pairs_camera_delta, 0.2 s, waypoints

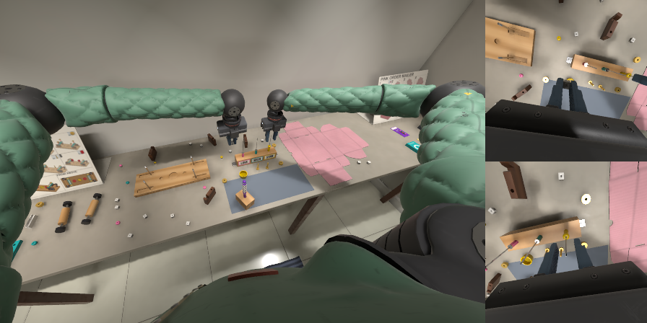R 145 -120 836, 0 65 76, 95 -23 20, 31. L -47 -88 718, -5 51 86, 95 -23 19, 13. Base. Head -17 49. Camera 696, 0 -65 -76

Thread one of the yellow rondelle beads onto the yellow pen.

R: position x=+3 y=-32 z=-39 rotation rx=-0.1 ry=+0.0 rz=+0.0 | L: position x=+14 y=-5 z=+4 grip=-4 | base forward=+0 left=+0 turn_left=+0.0 | head pan=+0.1 tilt=+0.0
